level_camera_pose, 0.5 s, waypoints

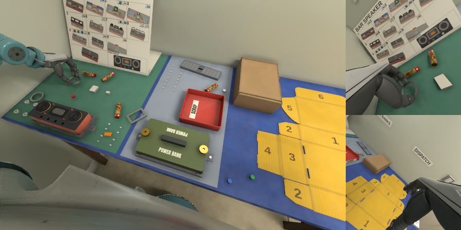R 500 157 2, 0 100 0, 31 0 95, 96, tips 15 -12 123, 21 106 124, 4 106 125. L -429 426 468, 4 100 -1, -4 -1 -100, 33, tips 15 -22 125, 24 -69 125, 6 -72 125. Base. Head 18 57. Camera 470, 0 84 54, 100 0 0
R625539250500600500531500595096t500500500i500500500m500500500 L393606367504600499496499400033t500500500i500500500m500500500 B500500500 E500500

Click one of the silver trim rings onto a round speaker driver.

L388593349504600499496500400018t502480495i499508498m500509497
